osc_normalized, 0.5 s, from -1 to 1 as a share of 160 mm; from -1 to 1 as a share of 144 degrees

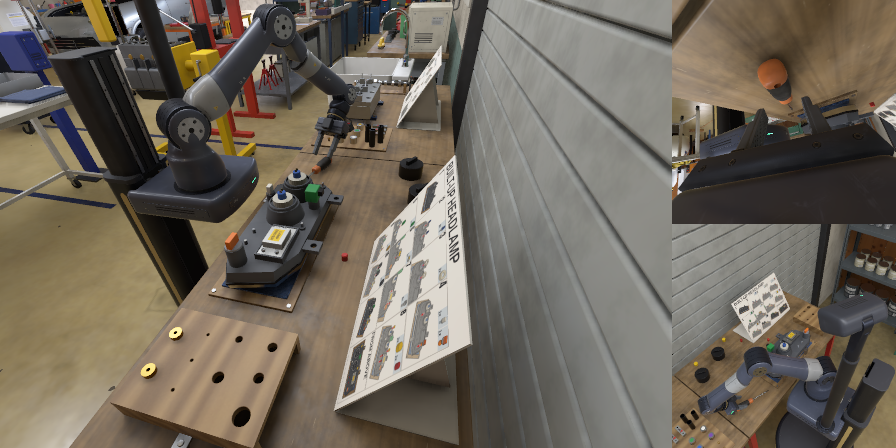R 355 289 917, -23 -66 -72, 94 -33 0, 51. Base. Camera 649 -701 1417, -20 76 -63, 97 23 -3

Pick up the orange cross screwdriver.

[0.006, -0.001, -0.222, 0.001, 0.003, -0.003, 0.80, 0.000, 0.000, 0.000]
